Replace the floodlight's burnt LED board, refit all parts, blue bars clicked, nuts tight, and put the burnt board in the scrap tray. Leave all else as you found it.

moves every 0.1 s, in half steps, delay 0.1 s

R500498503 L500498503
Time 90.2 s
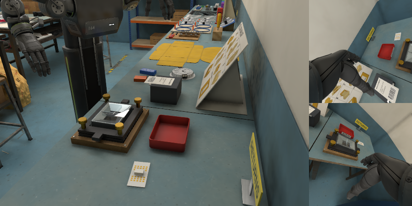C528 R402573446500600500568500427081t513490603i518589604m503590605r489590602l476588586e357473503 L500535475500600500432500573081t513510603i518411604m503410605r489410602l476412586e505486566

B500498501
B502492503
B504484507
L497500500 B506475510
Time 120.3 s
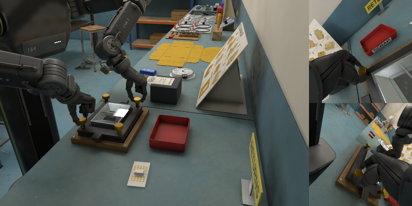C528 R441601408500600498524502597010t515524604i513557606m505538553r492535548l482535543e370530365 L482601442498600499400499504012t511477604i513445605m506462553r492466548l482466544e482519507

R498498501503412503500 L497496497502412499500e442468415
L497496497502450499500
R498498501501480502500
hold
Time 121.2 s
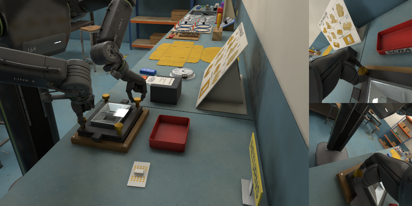C528 R441601409500600500476500597010t512524604i513556606m505538553r492535547l482535542e382532368 L482601442500600500409500458012t511477604i512444605m506462552r492466548l482466544e471512491

Rt501512496r499501500
L498500501500500500500
hold
Lt505486496r499499500
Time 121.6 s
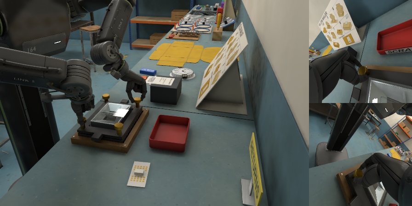C528 R441601409500600500476500597010t512524604i513556606m505538553r491536547l482535542e382532368 L482601442500600499409500458012t512477604i512445605m506462552r492465547l482465543e472511491

hold
Rt501511497i502484495 Lt504487497i502512497
R500498500500504500500t501505499i501493498 L500498497500504500500t502494499i501505499
R500498500500512500500t500499500i500501500 L501496494503512500500t500501500i500499500r501501500
R500498500498538501500t500499500 L501496494503536500500
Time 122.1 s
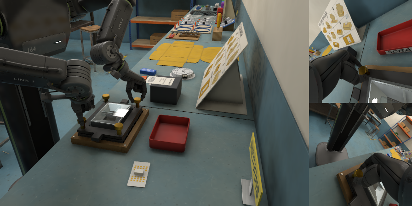C528 R441601409500600500477500597011t513524604i513557606m505538553r491536547l482535542e382532368 L482601442500600499409499459012t512478604i512444605m506462552r491464547l482465543e472511492

R498498501498568501500t500498500i500501500 L500498497503568500500t501502500i500499500
R498498501497600500500t500498500i500501500e425486482 L498498501500600500500t501502500i500498500e534492566
R497498503499624498500t500496500i500502500 L497498503500622500500t500504500i500496500e552510597
R500498503499630498500t500495500i500503499m500499504r500498502l500499503 L495498504498628501500t500504500i500496500m500501504r500501503l500501503e560530616
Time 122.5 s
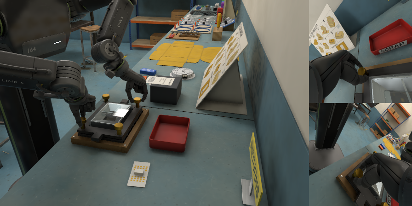C528 R441601408499600499517501598015t512522604i513561606m505538553r491536547l482535542e372530365 L482601441500600500400500498016t513480604i512442605m506462552r492465547l482465543e476510500

R500496503502622499500t500495500i500503499m500499506r500499503e434474493 L498498504500622500500i500497500m500502506e558546623
R499496506503612497500m500499506r500498506l501498505e451484497 L500498503497614500500m500501507r499501506l500502505e549552621
R499496506503606497500i499501500m500500505l500499502e458510496 L503498503499608498500m499500505l500501503e533542602
R498498507502606499500m500500504r500500503l500500501 L503500503497608500500m499500504l500500502e522534589
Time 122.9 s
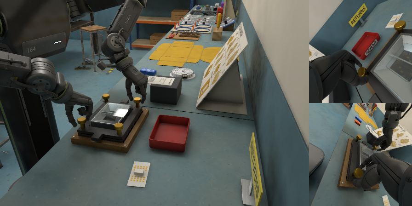C528 R441601408499600498572502569020t512517604i514562605m505536558r491535551l482534546e363527365 L482601441499600501417499556020t513483604i512438605m506464558r492467551l482466546e483515515

R501498504502602499500i499501500r500500502l500500501 L501500504499602498500r500500502l500500501e515528574
R503498500500594497500 L500498503498592501500l501500501e506510545
R504496499499582496500r500500502 L500498503498580501500l500500501
R503496500499574496500i500499500l500500501 L501498502498572501500r500499501l500500501
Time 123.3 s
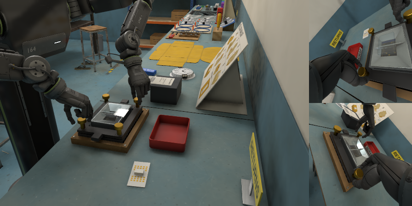C528 R440601408498600500599502513021t512516604i513564605m505536562r491534554l482533548e360532364 L482601442500600502469498595021t513484604i512437605m505464562r492467555l482467549e486519528

R500496500500572497500l500500501 L502496499497568500500l500500501e495482488
R498498501500574500500 L503496497499570498500
R500498503500576500500l501500501 L502498499499574498500
R501500504500578500500e576502510 L500500503498580501500
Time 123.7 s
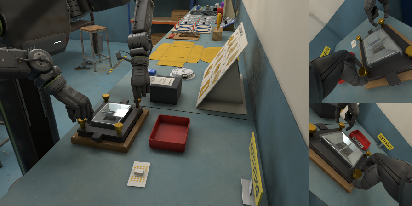C528 R441601408500600500596501470021t512516604i513563605m505536562r491534556l481533549e367536365 L482601441501600501509499600021t513484604i512437605m505464562r492466555l482467550e486520528

R501500507501586502500e612448529 L498500504498590501500
R501502507501600502500e656376560 L498498504498604501500
R498500501498612501500e673342592 L497498503498614501500
R496496493494612502500e652356608 L497498503497612503500
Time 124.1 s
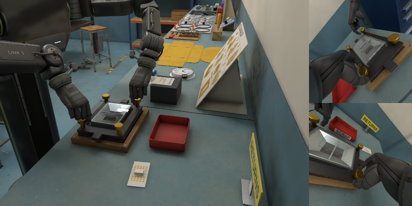C528 R441601410500600503575502433021t512516604i513563605m505536562r491534556l482533549e381529368 L482601441501600502551498586021t513484604i512437605m505464562r492466556l482467550e488533529

R498494491494598502500e610400598 L497498503497596503500
R498494494496564501500e562446562 L496496501498562501500
hold
L497498500
